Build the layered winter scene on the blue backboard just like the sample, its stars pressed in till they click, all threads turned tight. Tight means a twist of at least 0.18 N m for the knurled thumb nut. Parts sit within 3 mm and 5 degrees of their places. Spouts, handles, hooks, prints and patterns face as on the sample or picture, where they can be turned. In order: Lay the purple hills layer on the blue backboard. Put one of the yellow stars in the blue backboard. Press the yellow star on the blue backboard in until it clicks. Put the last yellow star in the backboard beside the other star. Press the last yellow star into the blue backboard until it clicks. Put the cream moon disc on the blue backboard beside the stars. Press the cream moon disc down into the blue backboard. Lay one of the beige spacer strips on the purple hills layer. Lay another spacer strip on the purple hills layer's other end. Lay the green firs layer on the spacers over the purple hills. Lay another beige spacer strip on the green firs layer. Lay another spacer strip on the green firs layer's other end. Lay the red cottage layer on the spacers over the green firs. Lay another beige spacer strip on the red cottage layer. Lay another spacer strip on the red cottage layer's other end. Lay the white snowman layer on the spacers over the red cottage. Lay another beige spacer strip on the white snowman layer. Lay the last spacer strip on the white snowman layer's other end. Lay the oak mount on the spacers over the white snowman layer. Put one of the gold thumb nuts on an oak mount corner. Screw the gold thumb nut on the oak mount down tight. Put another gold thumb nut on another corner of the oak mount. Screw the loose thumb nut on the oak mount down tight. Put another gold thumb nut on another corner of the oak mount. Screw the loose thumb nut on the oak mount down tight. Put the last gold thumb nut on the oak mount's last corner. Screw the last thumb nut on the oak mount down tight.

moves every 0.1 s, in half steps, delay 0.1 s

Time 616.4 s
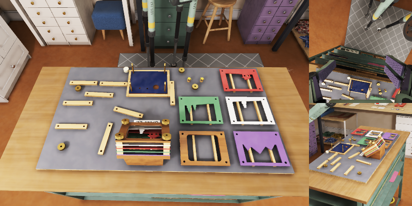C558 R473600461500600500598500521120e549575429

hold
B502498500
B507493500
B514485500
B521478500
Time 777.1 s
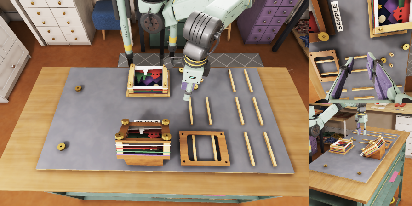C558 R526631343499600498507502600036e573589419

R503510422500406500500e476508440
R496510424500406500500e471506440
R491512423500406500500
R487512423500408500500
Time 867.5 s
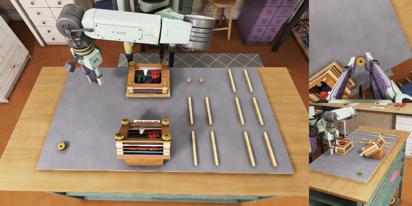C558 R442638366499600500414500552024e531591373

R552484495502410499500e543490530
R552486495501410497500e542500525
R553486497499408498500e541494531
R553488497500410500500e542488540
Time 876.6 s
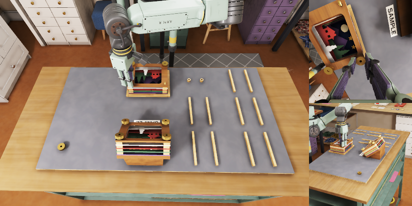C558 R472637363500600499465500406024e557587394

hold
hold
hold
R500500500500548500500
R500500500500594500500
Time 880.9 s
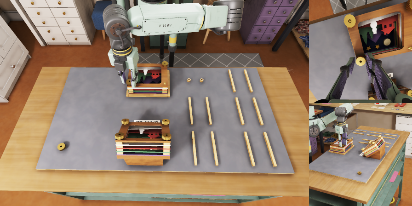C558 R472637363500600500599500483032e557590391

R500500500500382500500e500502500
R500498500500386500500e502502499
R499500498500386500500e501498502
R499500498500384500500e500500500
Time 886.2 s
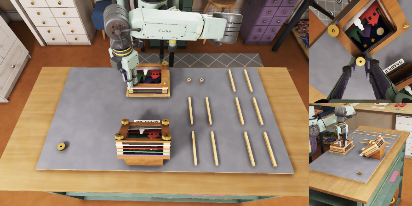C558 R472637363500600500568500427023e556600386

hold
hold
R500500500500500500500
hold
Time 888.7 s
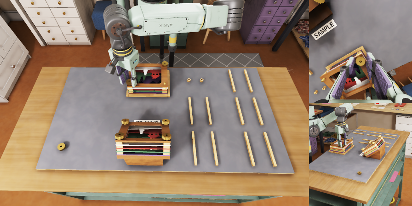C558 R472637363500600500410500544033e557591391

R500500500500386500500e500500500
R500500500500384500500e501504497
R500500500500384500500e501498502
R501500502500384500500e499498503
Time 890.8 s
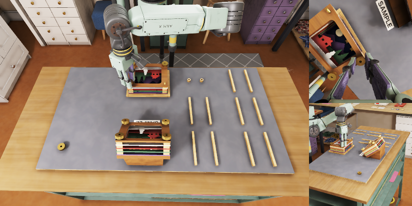C558 R472637363500600499437500422024e557594390

R500500500500616500500e498510494
R500500500500616500500e499502498
R500500500500618500500e498498501
R500500500500616500500e499502498
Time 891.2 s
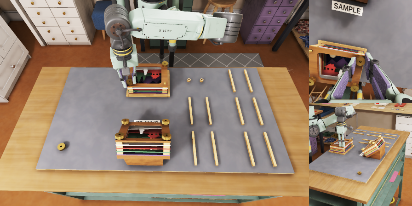C558 R472637363500600500400500495024e557599387

R500500500500614500500e498506497
R500500500500614500500e498496501
R500500500500616500500e499494503
R500500500500616500500e500500500
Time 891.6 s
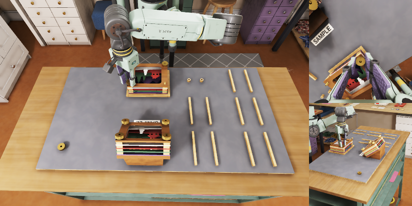C558 R472637363500600500430500572024e557599387

R500500500500614500500e500498500
R500500500500616500500e499500498
R500500500500618500500e501504497
R500500500500616500500e501498502
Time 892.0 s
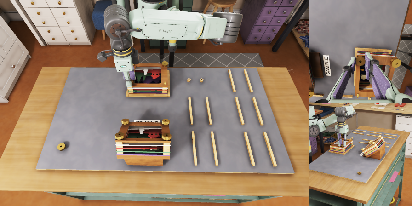C558 R472637363500600500507500600024e557599387

R500500500500614500500e498496501
R500500500500614500500e499502498
R500500500500614500500e501496502
R500500500500614500500e499502498
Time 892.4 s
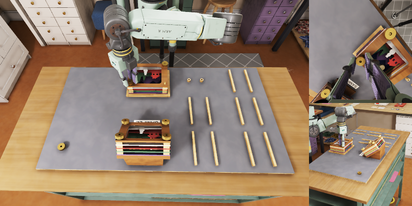C558 R472637363500600500580500560024e556599386

R500500500500616500500e501506497
R500500500500616500500e501498502
R500500500500618500500e499494503
R500500500500618500500e500500500
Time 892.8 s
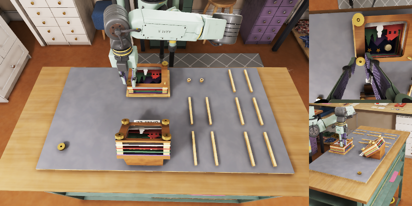C558 R472637363500600500598500482024e556599386

R500500500500616500500
R500500500500608500510
R498500501500570500508
hold
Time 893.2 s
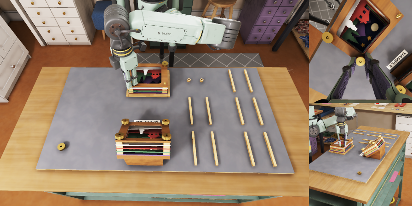C558 R472637363500600500552500414025e556604383

hold
hold
hold
R500500500500454500500e505472516
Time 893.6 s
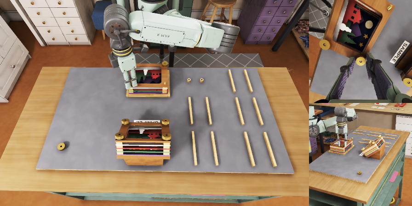C558 R472637363500600500542500409032e555605382

R500500500500406500500
R502500499500386500500
R499500498501384502500e505438537
R500500500501386502500
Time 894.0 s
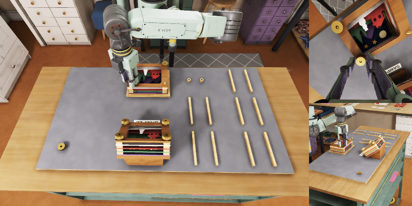C558 R472637363501600500588499453032e556597387

R500498500500384500500e501468521
R500498500500384500500e501500502
R499500498500384500500e502504499
R500500500500384500500e501498502
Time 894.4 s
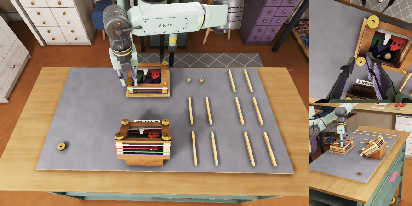C558 R472637363500600501594500534032e557590391

R500500500500384500500e502502499
R500500500500384500500e502504499
R500500500500384500500e500496504
R500500500500384500500e501500502
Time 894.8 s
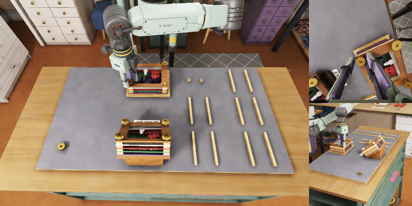C558 R472637363500600501537500593032e557590391

R500500500500384500500e502504499
R502500499500386500500e501500502
R500500500500384500500e501498502
R500500500500384500500e501504497
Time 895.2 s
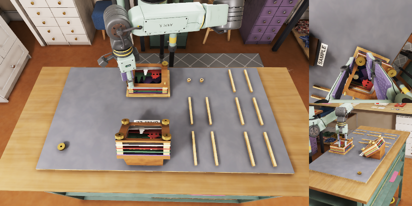C558 R472637363500600500454500589032e557590392

R500500500500384500500e500510493
R500500500500384500500e500502500
R501500502500386500500e500502500
R501500502500388500500e501506497
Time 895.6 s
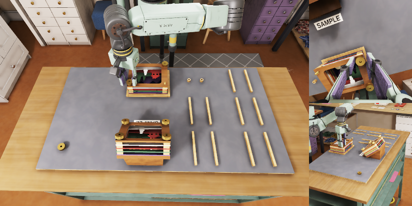C558 R472637363500600500403500524032e557591392

R500500500500384500500e499500498
R500500500500384500500e498496501
R500500500500384500500e499500498
R500500500500386500500e499490506
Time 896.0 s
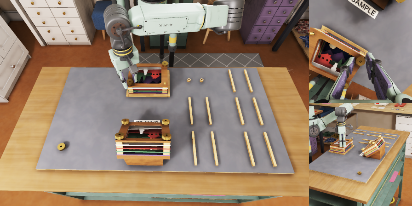C558 R472637363500600499417499444032e557591392

R500500500500392500483e499494503
R500500500500432500500
hold
hold
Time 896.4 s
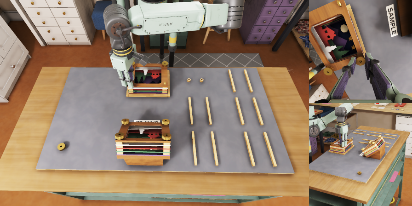C558 R472637363500600499465500406024e557590392

R500500500500500500500
hold
hold
hold
R500500500500546500500e500532481
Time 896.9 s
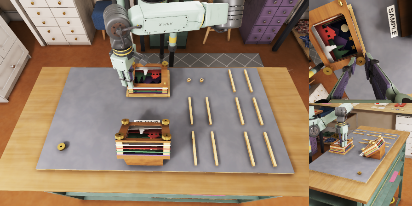C558 R472637363500600499466500406024e557589392

R500500500500590500500
R499500498500608500500
R500500500500610500500e498530482
R500500500500608500500e501504497
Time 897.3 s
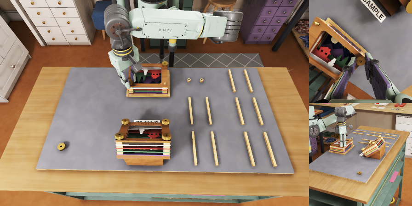C558 R472637363500600499418500443024e557598387

R500500500500612500500e499502498
R500500500500610500500e498498501
R500500500500610500500e499504498
R500500500500612500500e499502498
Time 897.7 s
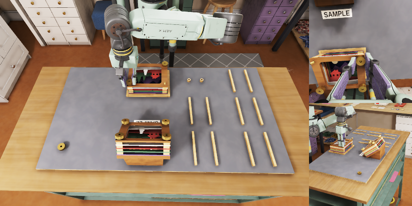C558 R472637363500600500402500519024e557599387

R500500500500612500500e499500498
R498500501500608500500e498496501
R498500501500610500500e498496501
R500500500500610500500e498496501
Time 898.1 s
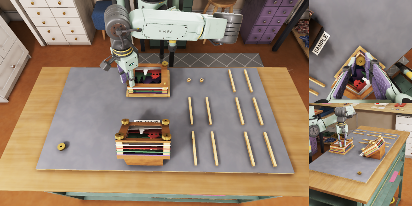C558 R472637363499600500446500584024e557599387

R500500500500612500500e498504497
R500500500500608500500e499502498
R500500500500610500500e498504497
R500500500500612500500e499500498
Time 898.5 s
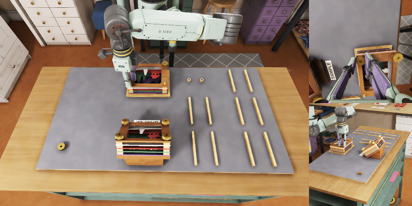C558 R472637363500600500523500597024e557599386

R500500500500612500500e500492504
R500500500500610500500e498496501
R500500500500610500500e499502498
R500500500500610500500e500498500
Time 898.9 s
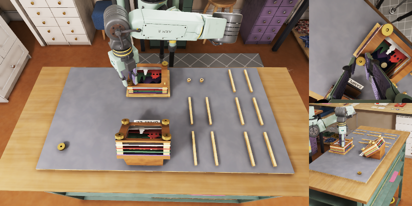C558 R472637363500600501587500550024e556599387

R500500500500608500500e501504497
R500500500500598500500e501498502
R501500502500586500500e500502500
R501500502500574500500e502504499
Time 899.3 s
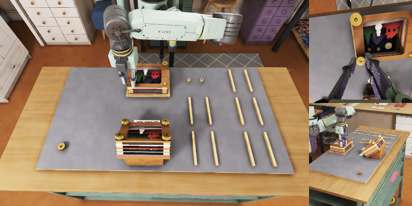C558 R472637363500600501598500478024e556599386

R502500499500558500500e500492504
R502500499499534498500
R499500498497512499500
R499500498
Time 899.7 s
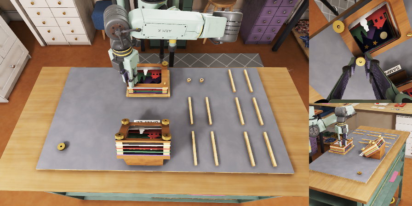C558 R472637363500600500585500447024e556598387

hold
R499500498500504500500
R499500498500518500500
R499500498500532500500
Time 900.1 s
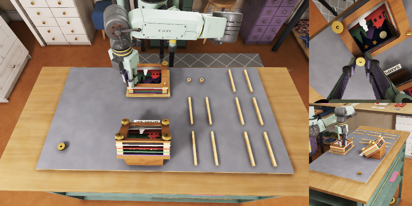C558 R472637363501600500583500444023e556598387

R499500498498526501500e500510496
hold
hold
R499500498500502500510
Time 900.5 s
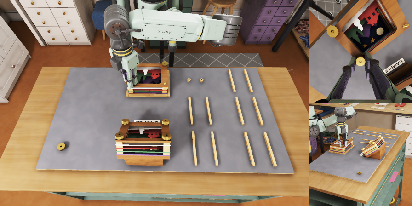C558 R472637363500600500574500433023e556600386

R499500498500502500509
hold
hold
hold
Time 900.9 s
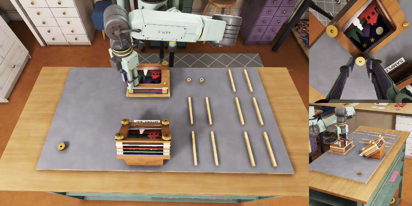C558 R472637363500600500574500432033e556600386

hold
R498486501
R496470498500498500500
R481460481500488500500
R464462462500474500500
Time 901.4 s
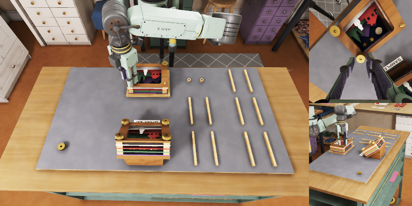C558 R471633362500600500575500434033e555598386

R446478442500448500500
R432494427500424500500
R423504421498410501500
R423508421498408501500e420488456
